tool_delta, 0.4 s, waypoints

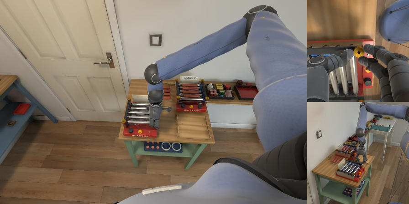R 13 748 447, 1 100 1, -17 1 -98, 15, tips 0 -21 175, 15 21 178, -15 12 177. Base. Head -19 51. Camera 870, 0 78 63, 100 0 0

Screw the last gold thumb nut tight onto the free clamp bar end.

R501502500500500407497t500502500i500498499m500500500 B500500500
